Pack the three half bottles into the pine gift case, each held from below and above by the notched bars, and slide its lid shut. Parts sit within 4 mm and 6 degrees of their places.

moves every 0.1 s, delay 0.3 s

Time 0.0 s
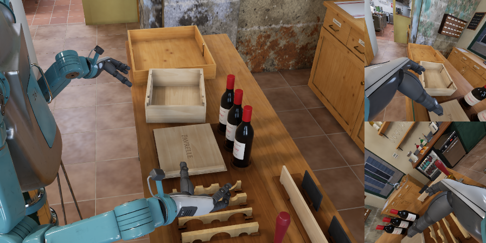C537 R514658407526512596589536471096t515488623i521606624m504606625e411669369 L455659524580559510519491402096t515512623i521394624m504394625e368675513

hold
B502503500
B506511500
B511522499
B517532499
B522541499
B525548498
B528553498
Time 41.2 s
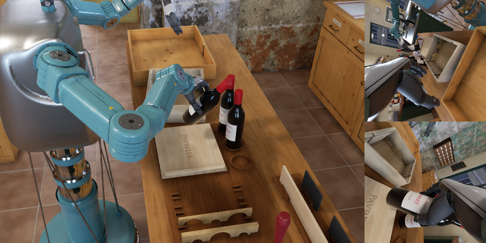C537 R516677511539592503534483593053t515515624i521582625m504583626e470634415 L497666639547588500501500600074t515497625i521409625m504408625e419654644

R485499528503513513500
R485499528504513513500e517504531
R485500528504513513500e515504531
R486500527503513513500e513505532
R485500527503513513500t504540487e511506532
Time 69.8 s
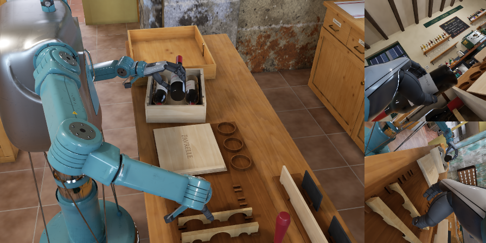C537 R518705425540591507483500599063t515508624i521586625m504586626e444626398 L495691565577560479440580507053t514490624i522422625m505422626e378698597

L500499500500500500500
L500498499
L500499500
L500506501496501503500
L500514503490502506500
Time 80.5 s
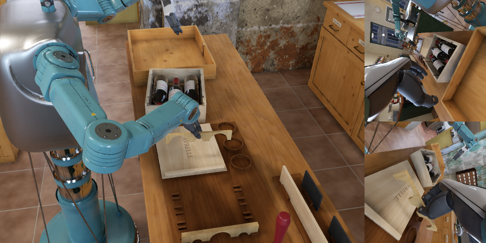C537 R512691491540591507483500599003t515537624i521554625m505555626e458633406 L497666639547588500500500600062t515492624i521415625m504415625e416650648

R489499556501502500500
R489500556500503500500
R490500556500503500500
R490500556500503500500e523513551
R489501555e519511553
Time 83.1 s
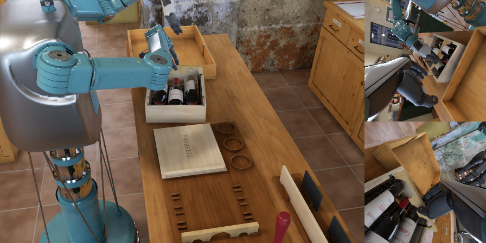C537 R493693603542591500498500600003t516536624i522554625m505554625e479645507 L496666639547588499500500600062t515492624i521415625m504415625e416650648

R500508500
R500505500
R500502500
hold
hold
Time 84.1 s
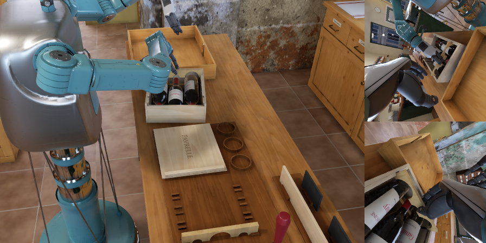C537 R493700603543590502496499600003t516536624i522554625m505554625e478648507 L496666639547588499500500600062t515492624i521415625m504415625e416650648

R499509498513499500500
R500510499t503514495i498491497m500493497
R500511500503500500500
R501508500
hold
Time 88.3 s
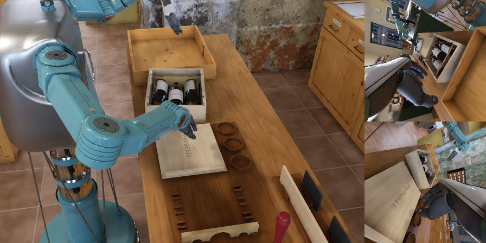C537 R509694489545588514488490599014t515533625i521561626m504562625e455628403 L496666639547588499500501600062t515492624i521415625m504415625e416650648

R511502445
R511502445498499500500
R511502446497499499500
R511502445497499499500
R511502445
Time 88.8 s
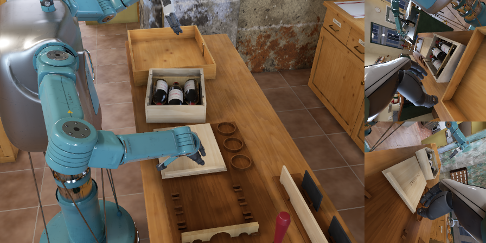C537 R515694459545588512486494599014t515533625i521561626m504562625e442625397 L496666639547588499500501600062t515492624i521415625m504415625e416650648

R511502445498499500500
R512504447497499499500
R516513454497499499500
R519522463
R519526478498500500500
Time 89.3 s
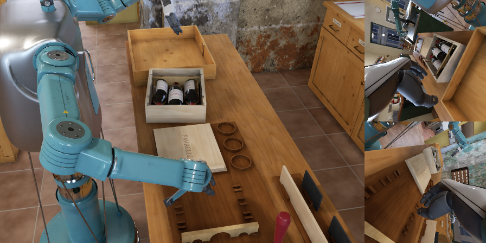C537 R520695429546588510484497599014t515533625i521561626m504562625e441625397 L496666639547588499500500600062t515492624i521415625m504415625e416650648

R516524491
R508515498
R502506500
R500501500
hold
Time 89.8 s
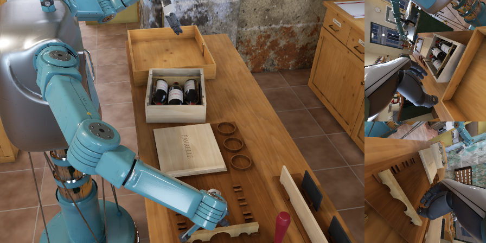C537 R529705413546588509482500598014t515533625i521561626m504562625e454630403 L497666639547588500500500600062t515492624i521415625m504415625e416650648

R501501500t500498500i500502500m500502500
R505509501t500493500i500507500m500506500
R509517502i500506500
R511519502
R510517501
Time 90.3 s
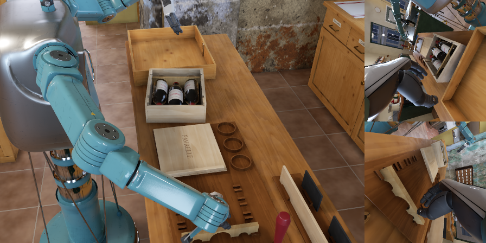C537 R530707413547588508483500599016t515532625i521562625m504563625e455631403 L496666639547588499500500600062t515492624i521415625m504415625e416650648

R508515501
R506513502
R504508501
hold
hold
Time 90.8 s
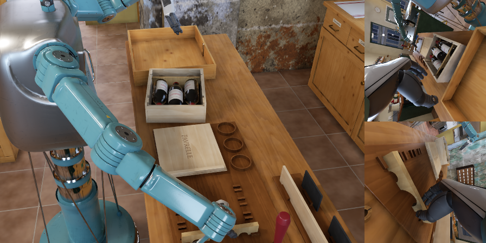C537 R535716414546588508483500598027t515526625i521567626m504568625e463639410 L496666639547588499500500600062t515492624i521415625m504415625e416650648

R500500500
hold
Rt500505500i500497500m500497500
Rt500507500i500494500m500495500
Rt500507500m500495500
Rt500506500i500494500m500495500
Rt500505500i500494500m500495500
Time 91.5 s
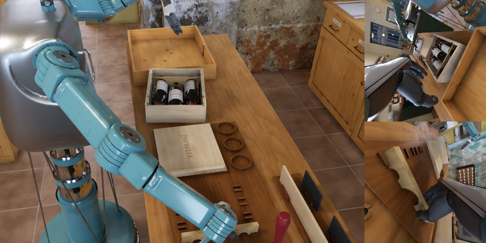C537 R535718414547588508483500599027t515526625i521567626m504568625e465641412 L497666639547588499500500600062t515492624i521415625m504415625e416650648

Rt500506500i500494500m500495500
Rt500501500i500499500m500494500
Rt501507498i500495498m500498499
Rt501513495i500491496m500497497
Rt502518493i499489496m500496497
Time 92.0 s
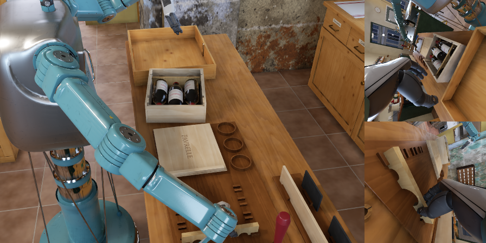C537 R535718414546588508483500599010t515534625i521560626m504560626e465641412 L496666639547588499500500600062t515492624i521415625m504415625e416650648

Ri499489496
hold
Rm501495498
Rt502515495
hold
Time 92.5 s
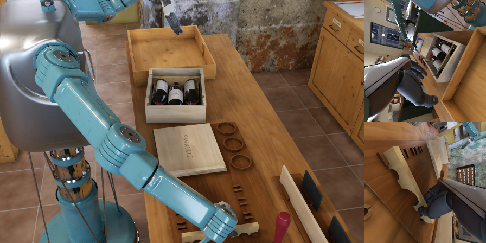C537 R535718414546588508483500599008t515536624i521559626m504559625e465641412 L497666639547588499500500600062t515492624i521415625m504415625e416650648

R500498500e497502498
R500488500e492496492
R499478501e488489487
R498471511e483483482
R496471523
R493478538
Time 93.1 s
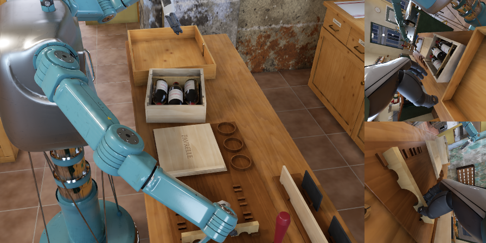C537 R535716414546588508483500598008t515536624i521559626m504559625e463640411 L497666639547588499500500600062t515492624i521415625m504415625e416650648

R492485548
R491488553
R490488554
R490489554
R490489553
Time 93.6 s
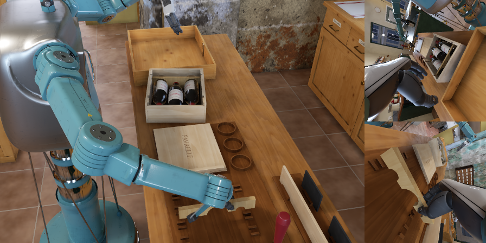C537 R533704429547588507483501599008t515536624i521559626m504559625e453631403 L496666639547588499500500600062t515492624i521415625m504415625e416650648

R491489553
R491489553
R490489553e514500508
R490490553
R490490553501501501500
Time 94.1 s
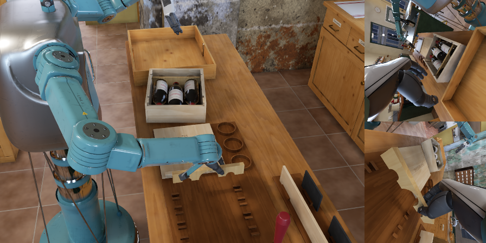C537 R528697457547588507483501599008t515536624i521559626m504559625e452630402 L496666639547588499500500600062t515492624i521415625m504415625e416650648

R488492553
R487493553500502500500
R487495553500502500500
R486496553500503500500e527504525
R486497553500503500500e528506529
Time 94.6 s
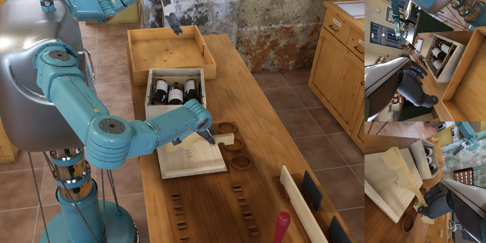C537 R523692486546588507484500599008t515536624i521559626m504559625e461631407 L497666639547588500500500600062t515492624i521415625m504415625e416650648

R485498553501504500500e527509532
R484500553501504500500
R484500552501504500500
R483500552500504500500
R484500553500504500500
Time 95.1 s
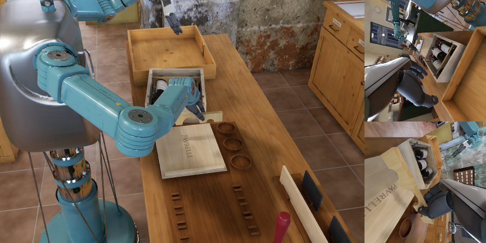C537 R516690511547588505488501599008t515536624i521559626m504559625e475634421 L497666639547588500500500600062t515492624i521415625m504415625e416650648

R484501553500504500500
R485502551501504500500
R486504548501503500500e508510550
R491507538500502500500
R496509527
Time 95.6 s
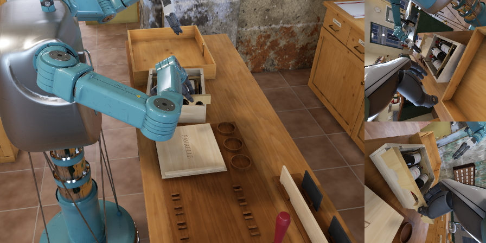C537 R507691542547588501496501600008t515536624i521559626m504559625e487643446 L497666639547588500500500600062t515492624i521415625m504415625e416650648

R498508514
hold
hold
hold
R500500500502500501500
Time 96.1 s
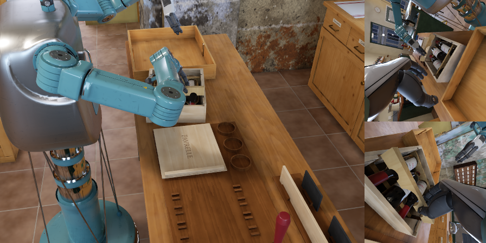C537 R503694560547588500500501600008t515536624i521559626m504559625e489647464 L497666639547588500500500600062t515492624i521415625m504415625e416650648

R500502500502499502500
R500505500
R500508499
R500509500
R500508500
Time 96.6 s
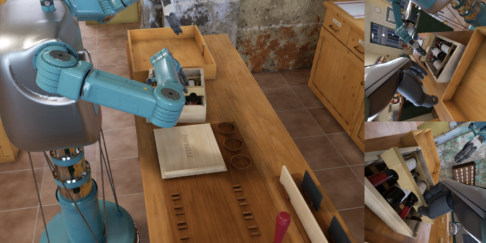C537 R503694560546589502499499600008t515536624i521559626m504559625e489648463 L497666639547588499500500600062t515492624i521415625m504415625e416650648

hold
hold
R500500500
hold
R500502500
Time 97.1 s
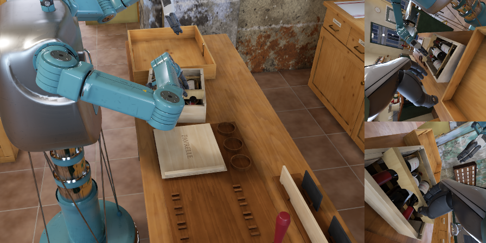C537 R503698560545589502499499600008t515536624i521559626m504559625e488650463 L497666639547588499500500600062t515492624i521415625m504415625e416650648

R500509500
R500516500
R500519500499500500500
R500518500
R499515500499500500500
R500511500
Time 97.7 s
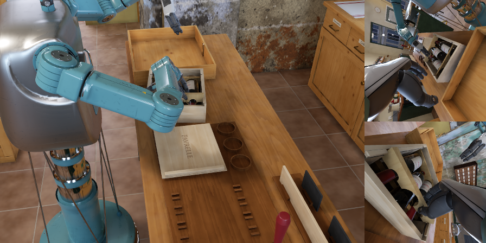C537 R503702560545589502499499600008t515536624i521559626m504559625e487652463 L497666639547588499500500600062t515492624i521415625m504415625e416650648

R500506500
hold
hold
Rt501512496i500491497m500496498
R500499500t500505499i500496499m500498499
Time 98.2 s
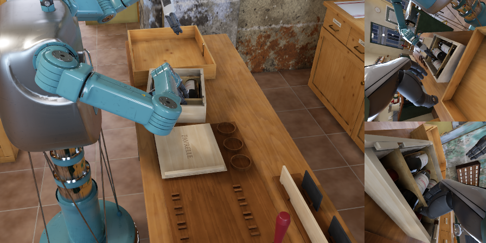C537 R503709560545589501499500600008t515536624i521559626m504559625e486655464 L496666639547588499500500600062t515492624i521415625m504415625e416650648

Rt500499500i500501500m500501500
R500499500t500499500m500501500
R500499500t500498500i500502500m500502500
Rt500498500i500502500m500503500
Rt500496500i500504500m500504500
Rm500502500
Ri500502500
R497493500
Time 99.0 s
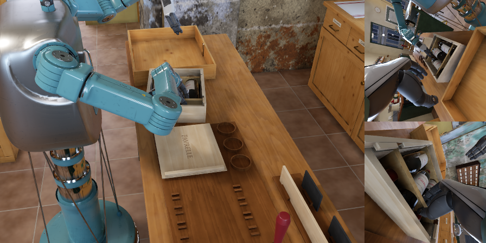C537 R503708560545589501499500600014t515533625i521562626m504563625e486655464 L497666639547588499500500600062t515492624i521415625m504415625e416650648

R493482500
R490471498i500499500e507485498
R489463496500500501500
R494466482501499503500
R501478462503497506500
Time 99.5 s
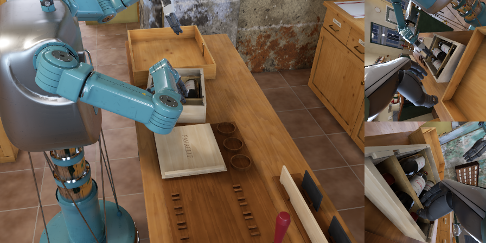C537 R501703560545589501499500600019t515530625i521564626m504564625e487654464 L497666639547588499500500600062t515492624i521415625m504415625e416650648

R507490448505496508500
R509497444506496509500
R510501443505496510500
R510503443505495510500
R511503443505495510500
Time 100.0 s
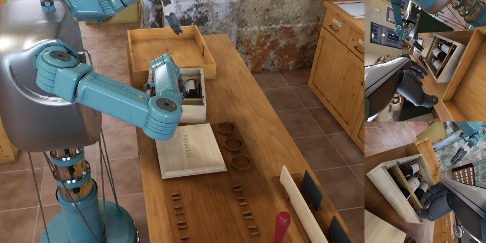C537 R499691546539592506495495600019t515530625i521564626m504564625e487645447 L497666639547588499500501600062t515492624i521415625m504415625e416650648

R512502442505496509500
R512502442505497509500
R511502443506497509500
R511503443506496509500
R511503443505495509500e480494483
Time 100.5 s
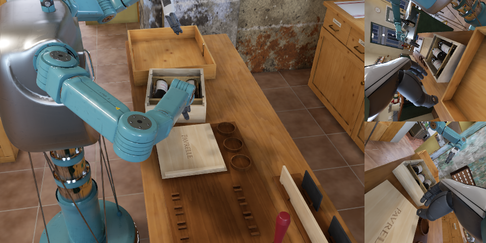C537 R504692514520596519488484598019t515530625i521564626m504564625e473637419 L497666639547588499500501600062t515492624i521415625m504415625e416650648

R511503443505496509500
R510504444505496509500
R509514450504496508500
R508526460503497506500
R505532473502498504500
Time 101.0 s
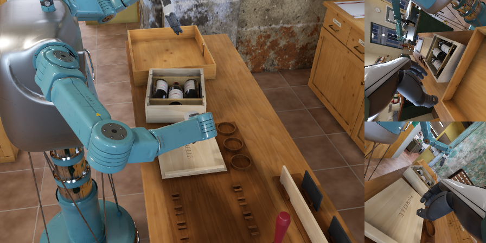C537 R509693484503596529485471595019t515530625i521564626m504564625e460634407 L496666639547588499500501600062t515492624i521415625m504415625e416650648

R502531486
R500522495
R500510499
hold
hold
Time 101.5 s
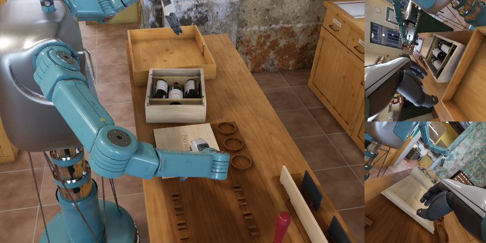C537 R511706468494594534484465592019t515530625i521564626m504564625e461640409 L497666639547588499500500600062t515492624i521415625m504415625e416650648

R500501501
R499509503t500495500i500505500m500504500
R499517506
R499519507
R500516506e506506506
R499514505
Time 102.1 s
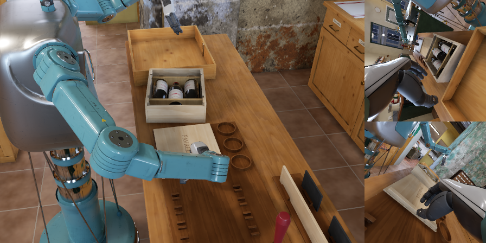C537 R511709469494594534484466593020t515529625i521564626m504565625e462642410 L496666639547588499500500600062t515492624i521415625m504415625e416650648

R499512504500500500500
R499508502
hold
hold
hold
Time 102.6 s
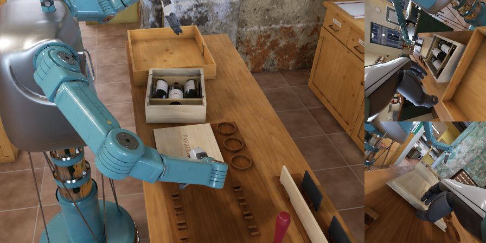C537 R511717472494594534484466593028t515525625i521568626m504568625e464646413 L497666639547588499500500600062t515492624i521415625m504415625e416650648

Rt500507500i500493500m500495500
hold
Rt500507500i500493500m500495500
Rt500506500i500493499m500495500
Rt500505500i500498499m500495500
R500500500t500501500m500495500
Rt501505498i500495499m500499499
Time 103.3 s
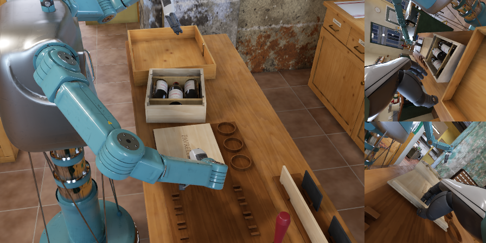C537 R511718472494594534484466592017t515532625i521562626m504563625e464646413 L496666639547588499500500600062t515492624i521415625m504415625e416650648

Rt501512496i499490497m500497498
Rt502519493i499486496m500495497
Rt502519493i499487495m500494497
Ri499487495
hold
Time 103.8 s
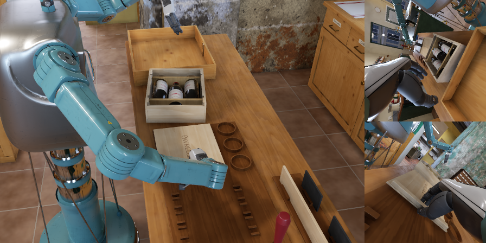C537 R511718472494594534484466593010t515535624i521559626m504560625e464646413 L497666639547588499500500600062t515492624i521415625m504415625e416650648

hold
R500492500501500500500
R500485500502500500500
R500482500502500500500
R500481500502500500500
R500480500502500500500
R499479500502501501500
R498478501502503502500
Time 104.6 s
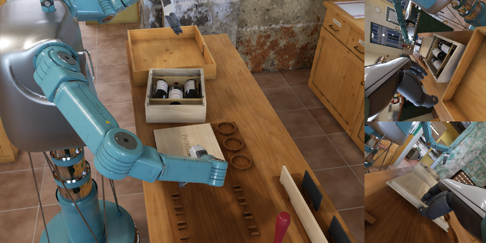C537 R511713472494593535484464592010t515535624i521560626m504561625e463644412 L497666639547588499500500600062t515492624i521415625m504415625e416650648

R497476503502504502500
R496475504501506503500
R495475504501507504500
R494475504501507504500
R492476506500507503500
